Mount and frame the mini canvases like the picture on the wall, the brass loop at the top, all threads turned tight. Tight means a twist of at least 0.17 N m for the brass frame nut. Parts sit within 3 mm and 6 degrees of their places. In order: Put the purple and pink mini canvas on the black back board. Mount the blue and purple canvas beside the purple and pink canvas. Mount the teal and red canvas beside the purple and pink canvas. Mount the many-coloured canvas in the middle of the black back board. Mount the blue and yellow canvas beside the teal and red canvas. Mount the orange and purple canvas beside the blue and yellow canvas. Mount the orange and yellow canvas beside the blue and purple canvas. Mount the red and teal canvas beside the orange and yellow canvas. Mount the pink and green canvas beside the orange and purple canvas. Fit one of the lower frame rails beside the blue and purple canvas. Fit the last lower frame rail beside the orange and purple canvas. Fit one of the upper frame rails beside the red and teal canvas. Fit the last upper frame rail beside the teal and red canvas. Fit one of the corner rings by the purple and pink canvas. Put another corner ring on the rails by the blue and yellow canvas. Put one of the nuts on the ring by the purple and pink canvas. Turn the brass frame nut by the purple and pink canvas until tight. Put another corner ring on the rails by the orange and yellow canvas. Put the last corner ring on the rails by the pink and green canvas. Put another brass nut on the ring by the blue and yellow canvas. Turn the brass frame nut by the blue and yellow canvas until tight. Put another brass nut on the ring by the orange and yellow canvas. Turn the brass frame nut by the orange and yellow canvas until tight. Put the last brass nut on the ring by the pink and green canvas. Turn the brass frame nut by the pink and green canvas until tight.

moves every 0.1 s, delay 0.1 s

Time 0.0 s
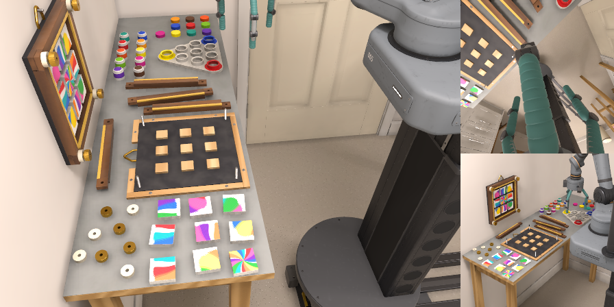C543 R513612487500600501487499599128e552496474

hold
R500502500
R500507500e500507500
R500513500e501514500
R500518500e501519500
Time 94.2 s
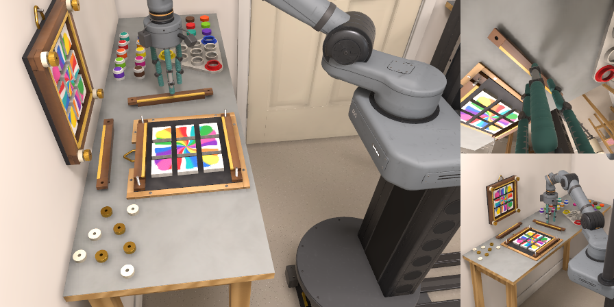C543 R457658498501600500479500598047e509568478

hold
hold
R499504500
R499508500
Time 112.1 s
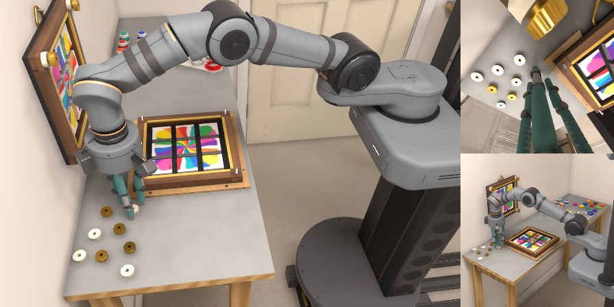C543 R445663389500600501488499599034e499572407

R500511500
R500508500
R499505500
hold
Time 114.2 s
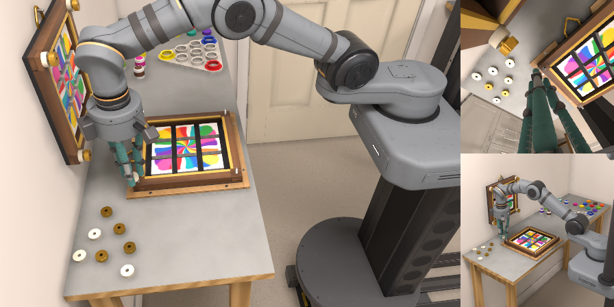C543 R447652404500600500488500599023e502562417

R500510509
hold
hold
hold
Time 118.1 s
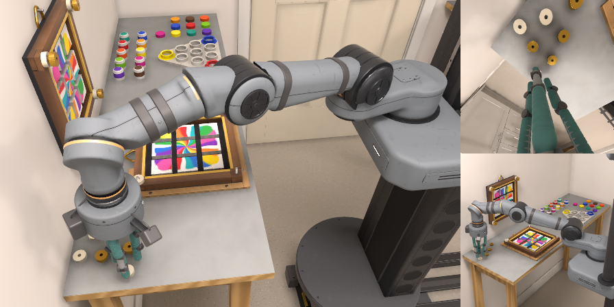C543 R450661351495600500488499599031e504584381

hold
hold
hold
hold
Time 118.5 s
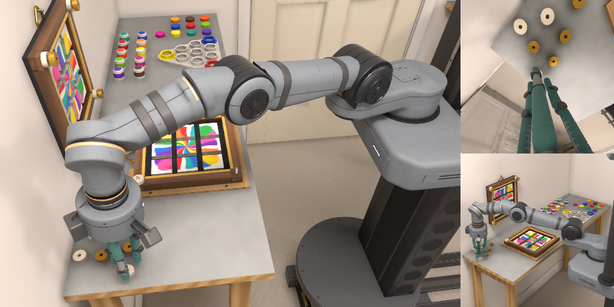C543 R450661350495600500488499599031e504583381

hold
R499501501
R499501501
hold
hold
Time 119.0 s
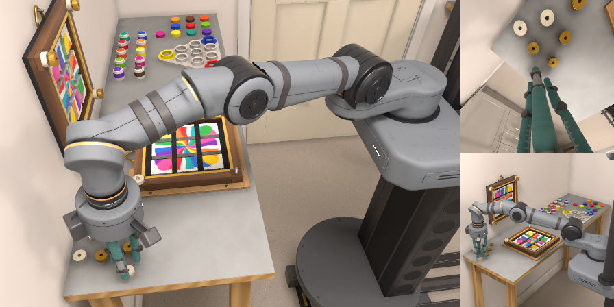C543 R450661351495600500488500599031e504584381

R500504499
R500508500
R499511500
R499510500
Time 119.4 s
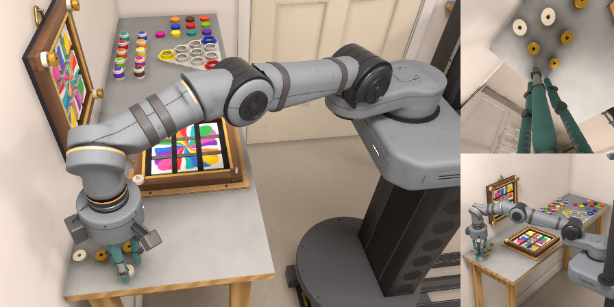C543 R450664351495600500488499599031e504585381

R500508499
R500505500
hold
hold
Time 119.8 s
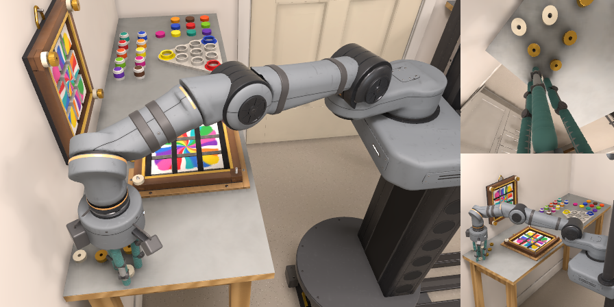C543 R450666351495600500488499599031e504586381

R500500500501500501484
hold
R500500499500500500500
hold
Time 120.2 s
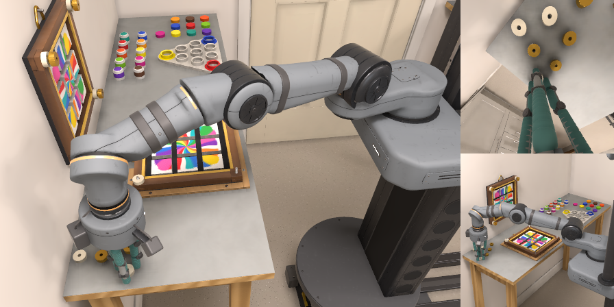C543 R450666351494600501488499599024e504586381

hold
hold
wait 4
R501500500
hold
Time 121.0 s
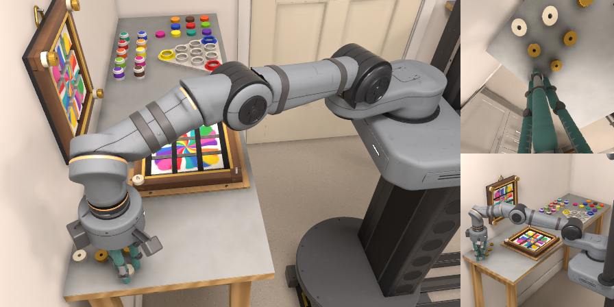C543 R450666351494600500488499599024e504586381

hold
hold
R501484500
R503468501
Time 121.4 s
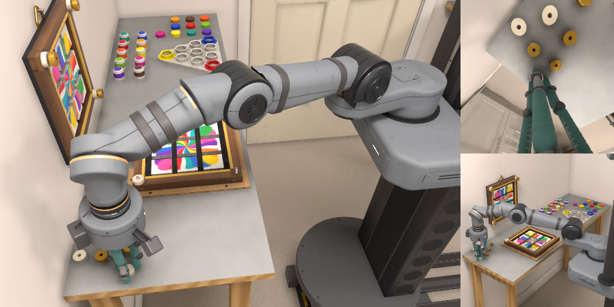C543 R450666351495600501488499599024e504584381

R511461509
R519466519
R525478529e517451532
R530492535
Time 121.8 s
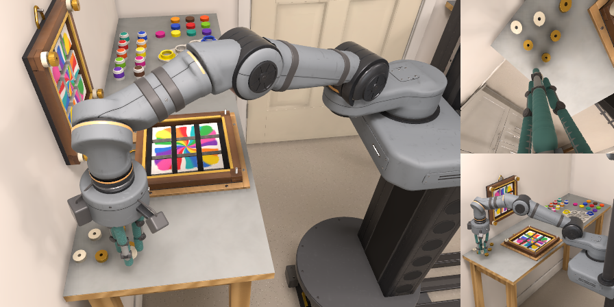C543 R455650356493600500488499599024e510565389

R535500540
R540501544
R543501548
R543501549
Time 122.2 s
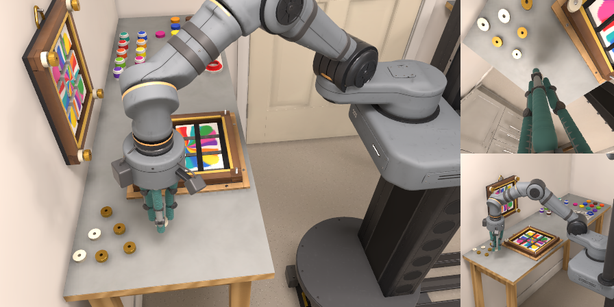C543 R471650373493600500488500599024e521548406

R542501549
R542501548
R543501548
R542501549
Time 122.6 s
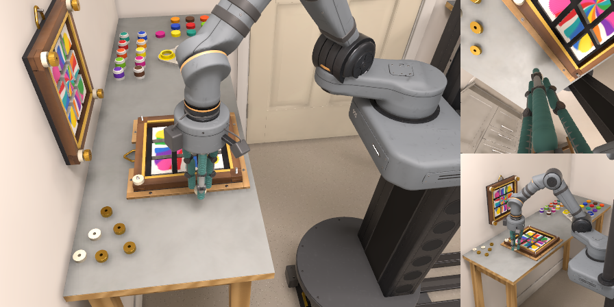C543 R489650394493600499488500599024e534537423

R537504544
R528510533
R517512519
R507507508
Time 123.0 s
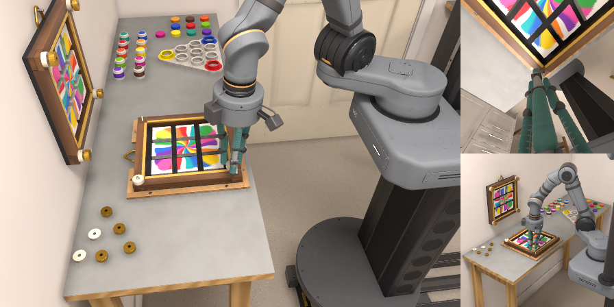C543 R504652411494600499488500599024e541534432

hold
hold
R500501500
R499503500
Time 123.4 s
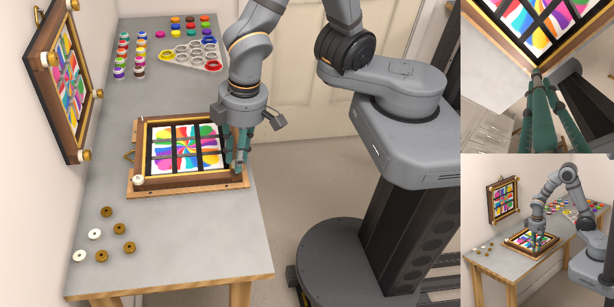C543 R505653412495600500488499599024e541534432

R499505500
R499506500
R500506500
R500505500
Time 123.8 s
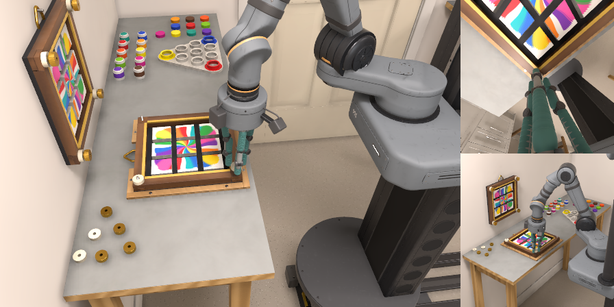C543 R504656412495600500488499599024e539535431

R501505500
R501505500
R500505500
R500506500
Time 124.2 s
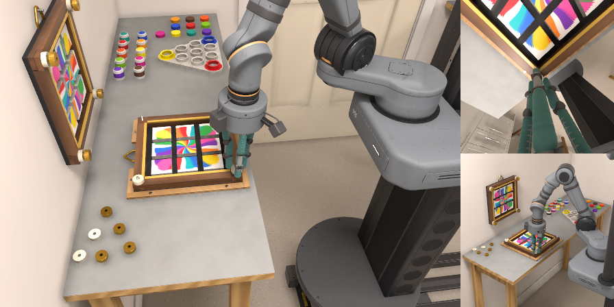C543 R504658412495600500488499599024e537536430

R500505500
hold
R500500500
hold
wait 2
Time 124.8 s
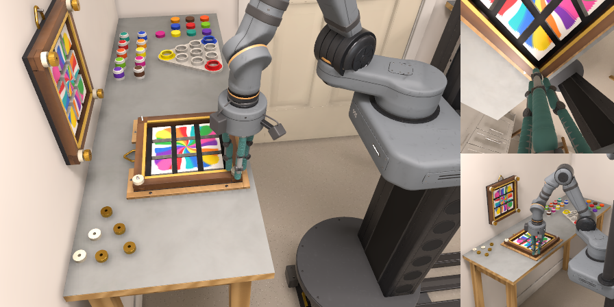C543 R504659412495600500488499599024e537536429

hold
hold
R500500500500500500510
R500500500500500500506
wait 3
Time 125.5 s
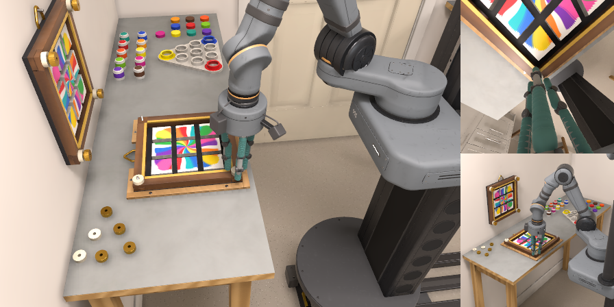C543 R504659412495600500488499599030e537536429

hold
R500485499
R497471497501498500500
R481473488501490500500
R464484478501482500500
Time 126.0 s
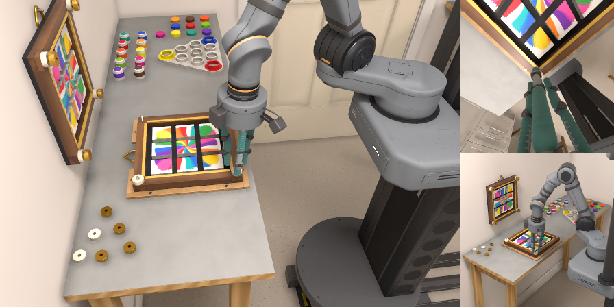C543 R503651411494600500485499599030e540534431

R453493472501478499500
R449498470501476499500
R448500470501476500500
R448500469501475501500
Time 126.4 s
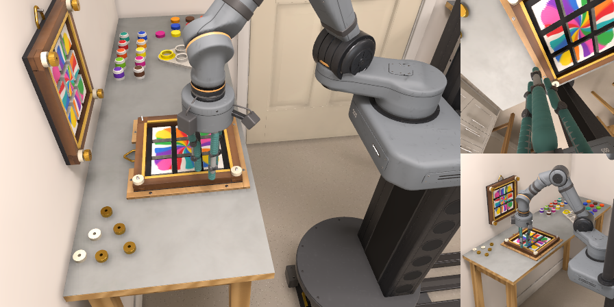C543 R483648399496600500453498588030e526542421

R448500469501475501500
R448500470500476501503
R450501471500476501503
R452501472500477501500
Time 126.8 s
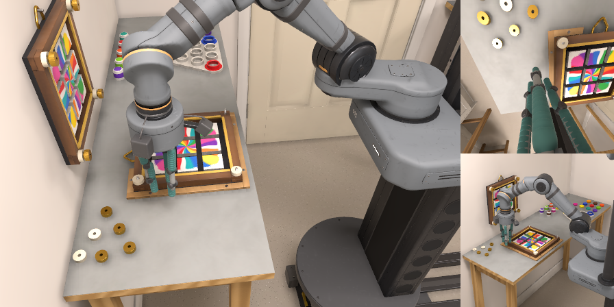C543 R460648386497600500424498565033e510557409

R457508475500480501500
R462517479500483502500
R473525486500489502500
R486529493500495502500
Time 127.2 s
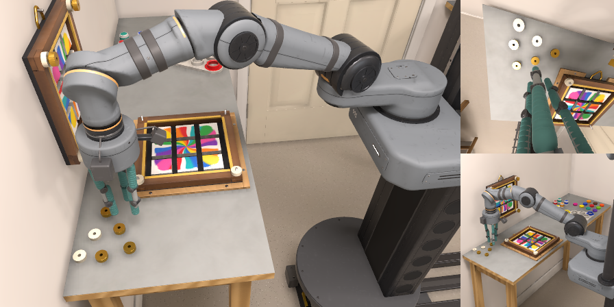C543 R443653376498600500409498542033e499578398

R494523498
R497510499
hold
hold
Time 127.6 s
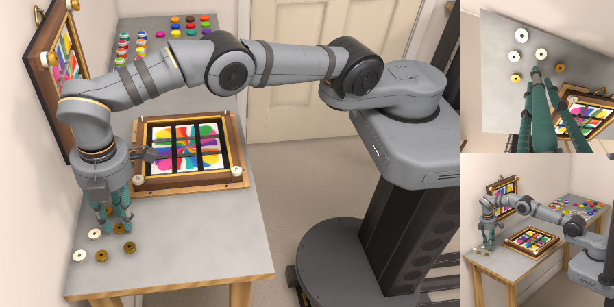C543 R441661375496600500408497539033e498581398

hold
R499504501
R499509501500499500500
R499511501
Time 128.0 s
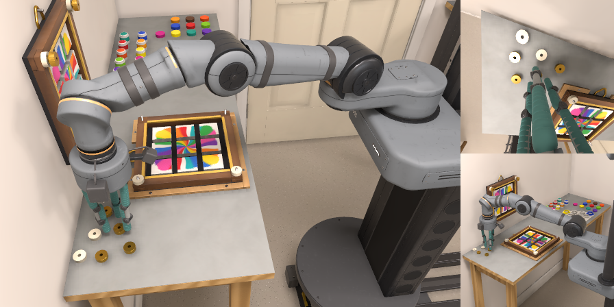C543 R441662375496600500408496539033e498582398

R499510500
R500508500
R500505500
hold
